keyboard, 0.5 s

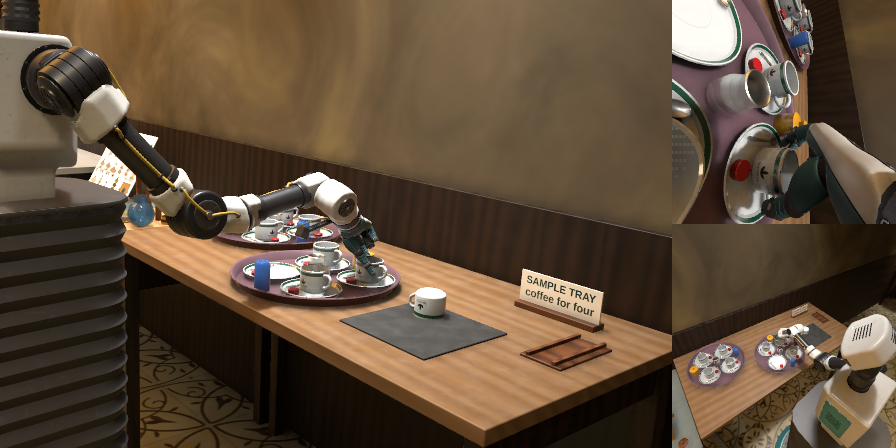R 99 469 1678, 54 84 5, -9 0 100, 78, tips 15 0 125, 24 93 126, 6 93 126, -10 41 59, -22 40 54. Base. Camera 1320, 1 22 98, 100 -5 0

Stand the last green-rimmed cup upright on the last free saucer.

> r43 s2 i1 z10 thumb 0 -4 0 index 0 5 0 middle 0 4 0 ring 0 -2 5 little 0 0 1
